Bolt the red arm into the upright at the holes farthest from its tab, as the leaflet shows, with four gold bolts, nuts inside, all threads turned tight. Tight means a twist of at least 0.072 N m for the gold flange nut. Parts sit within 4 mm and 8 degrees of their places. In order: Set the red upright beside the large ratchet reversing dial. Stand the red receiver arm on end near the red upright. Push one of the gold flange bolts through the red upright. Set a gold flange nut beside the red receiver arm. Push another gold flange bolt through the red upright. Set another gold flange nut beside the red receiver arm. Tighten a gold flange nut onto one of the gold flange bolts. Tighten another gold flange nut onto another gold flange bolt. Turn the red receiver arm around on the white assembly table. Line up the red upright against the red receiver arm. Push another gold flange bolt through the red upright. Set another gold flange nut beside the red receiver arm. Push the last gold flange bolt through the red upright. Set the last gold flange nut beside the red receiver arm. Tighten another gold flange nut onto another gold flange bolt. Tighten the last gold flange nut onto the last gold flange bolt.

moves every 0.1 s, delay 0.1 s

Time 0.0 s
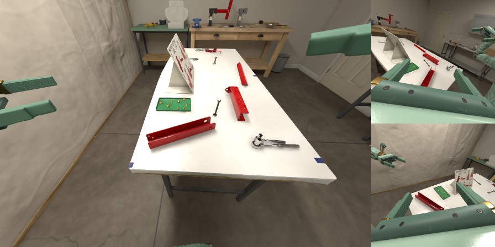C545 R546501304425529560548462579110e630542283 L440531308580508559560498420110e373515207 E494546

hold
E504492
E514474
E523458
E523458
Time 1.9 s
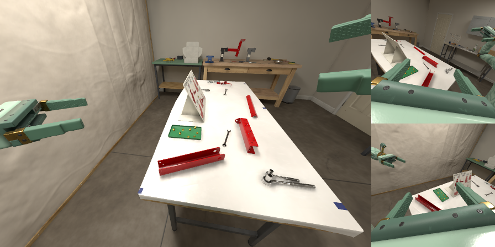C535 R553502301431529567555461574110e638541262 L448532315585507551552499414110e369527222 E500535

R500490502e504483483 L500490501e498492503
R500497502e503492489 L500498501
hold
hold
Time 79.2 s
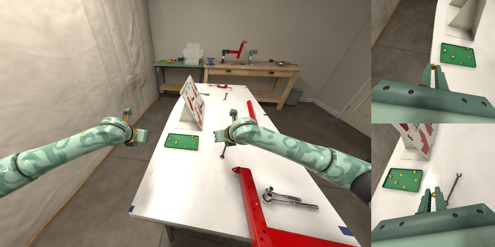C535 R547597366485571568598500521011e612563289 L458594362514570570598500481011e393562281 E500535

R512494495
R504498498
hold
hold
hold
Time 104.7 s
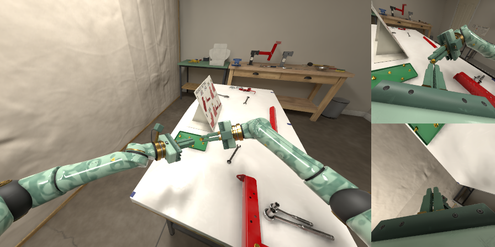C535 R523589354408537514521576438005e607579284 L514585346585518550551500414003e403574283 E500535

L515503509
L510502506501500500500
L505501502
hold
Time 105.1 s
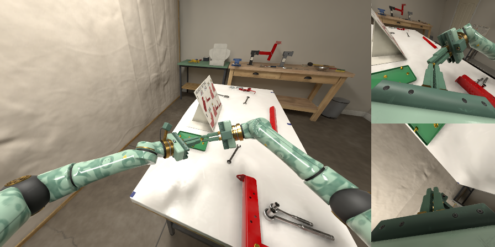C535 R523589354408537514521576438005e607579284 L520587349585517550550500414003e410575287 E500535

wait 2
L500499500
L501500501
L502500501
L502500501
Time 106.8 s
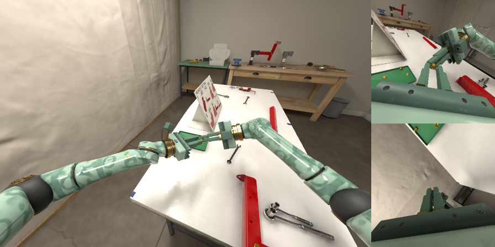C535 R523589354408537514521576438005e607579284 L521587350585517550551500414021e411576288 E500535

L499499499499500500500
hold
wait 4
L501500500
L502500501501500500500
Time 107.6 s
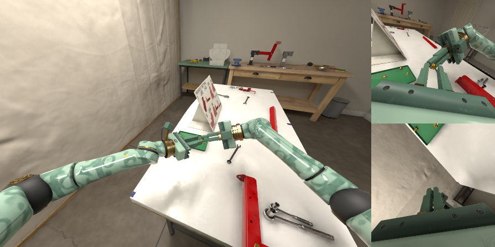C535 R523589354408537514521576438005e607579284 L521587350585518550551499414021e411575288 E500535

L502500501
L502500501
hold
hold
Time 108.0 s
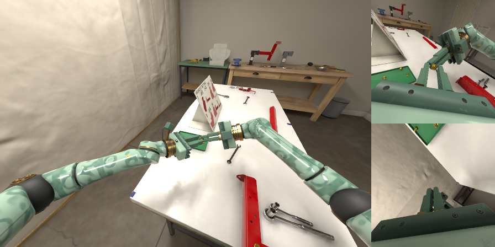C535 R523589354408537514521576438005e607579284 L522587351585517550551500414021e412575288 E500535

hold
L500499500500500500479
hold
hold
hold
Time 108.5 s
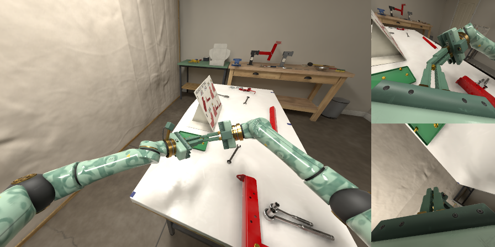C535 R523589354408537514521576438005e607579284 L522587351585517550550500414010e412575288 E500535

hold
hold
R500499499500500500510
R500499499500500500508
hold
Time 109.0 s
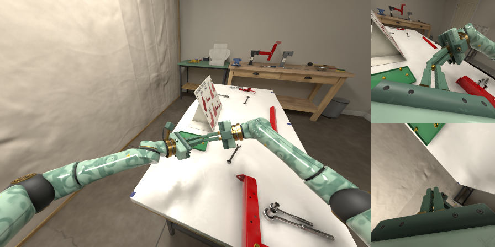C535 R523589354408537514521575438005e607579284 L522587351585517550550500414010e412575288 E500535

hold
hold
hold
R505501502500500500507
R509502505501499500500
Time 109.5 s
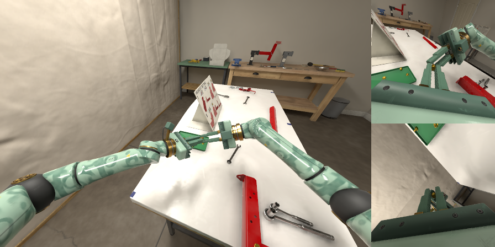C535 R523589354408537514521576438013e607579284 L522587351585517550551500414010e412575288 E500535

R512505509503497497500
R513509513506495492518 L499500499
R509515516511491485500 L496500500499498501500
R503519517516488480500 L489501502498496502500
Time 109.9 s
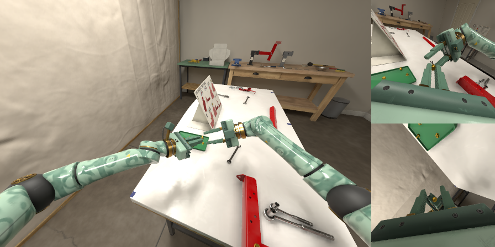C535 R528592358410542512528577443038e606577286 L522587351585517550551500414010e412575288 E500535

R501520518518486478500 L472503506494490504500
R501520519518486476500 L455505510489483507500
R500520519518486476500 L444507512486479510500
R501520520518486476500 L438507513485476511500e479492489
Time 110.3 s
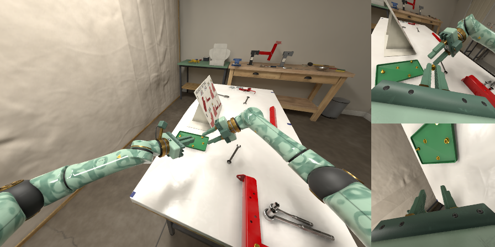C535 R529601366425566509561574473038e596571295 L510589353575528560563496423010e406576284 E500535

R502519521519485476500 L435507513485475511500
R502518521519485476500 L435508512484475511500
R502518521519486476500 L435507511484476511500
R502518522519486477500 L438506510485477511500
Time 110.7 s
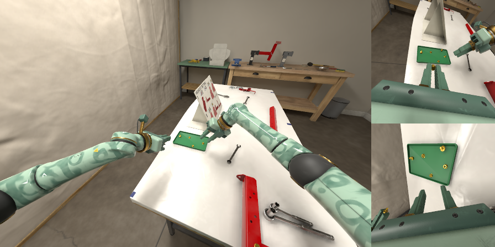C535 R529610376449585515586550508038e585566301 L482592359544553573588493452010e397571280 E500535

R502517522519486477500 L450505507488481509500
R502516521518487478500 L467503504492487506500
R501511517514490483500 L483501502496493504500
R500506511510493489500
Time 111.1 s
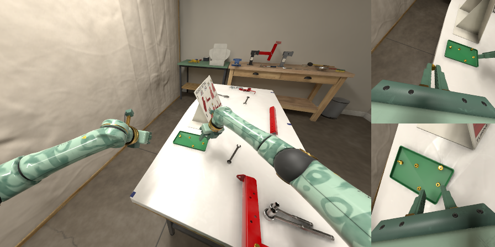C535 R530618385474591531592513537038e576565303 L460595362516569570598499478010e394565280 E500535

R500503505506496494500
hold
R499499500
hold
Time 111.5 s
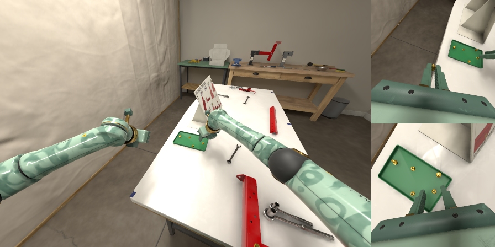C535 R530620388481591538590500544038e573565303 L459595362514570570598500480010e394564281 E500535

hold
hold
R500500500500500500481
R500501501
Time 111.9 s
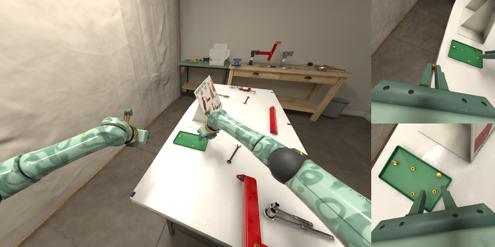C535 R530620388481590538590500544037e573565303 L459595362514570570598500480010e394564281 E500535

R499502503
R498503504500501500500
R498503503
R499504501
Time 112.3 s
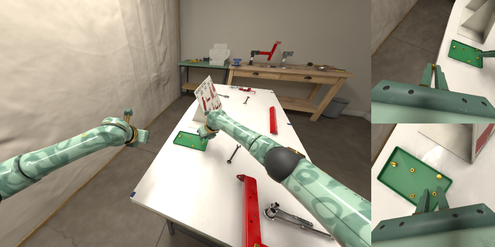C535 R529621390482591538590500544019e570564303 L459595362514570570598500480010e394564281 E500535

R500507500
R501511500
R500510500
R500507499
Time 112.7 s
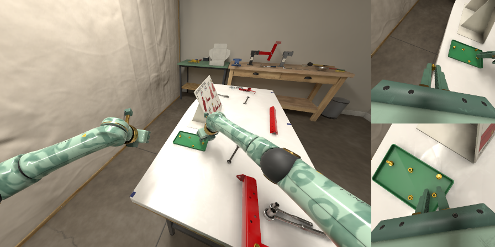C535 R529625390482591538590500543019e568565303 L459595362514570570598500480010e394564281 E500535

hold
hold
hold
R500500500
R500501500
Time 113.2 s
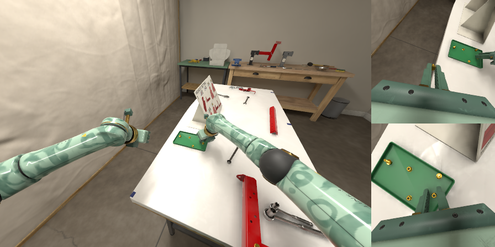C535 R529627390482591538590500543019e567566303 L459595362514570570598500480010e394564281 E500535

R500502499
R500502499
R500502500
R500502500
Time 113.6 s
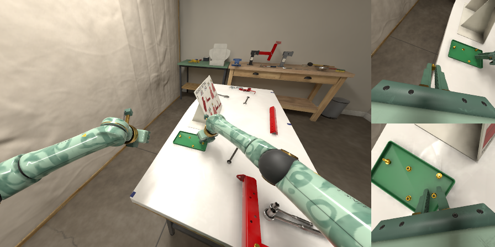C535 R529628390482591538590500543019e566566303 L459595362514570570598500480010e394564281 E500535

R500499499
hold
hold
hold
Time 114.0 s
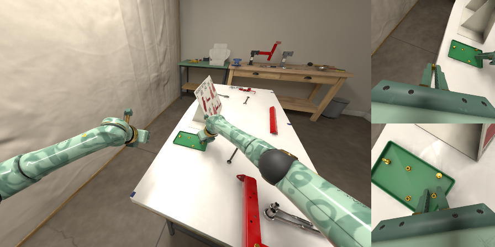C535 R529628390482591538590500543019e566566303 L459595362514570570598500480010e394564280 E500535

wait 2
R500499499
R501498498499500500500
R501498498
R501498498
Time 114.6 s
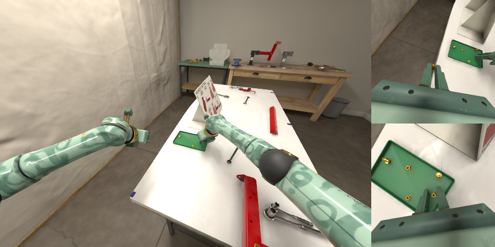C535 R530627390482591538590500543019e567566303 L459595362514570570598500480010e394564281 E500535

hold
hold
hold
R500499499500499500481
hold
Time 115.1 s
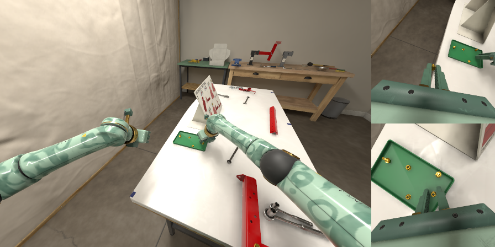C535 R530627389482591538590500543019e568566303 L459595362514570570598500480010e394564281 E500535

R500499500
hold
hold
hold
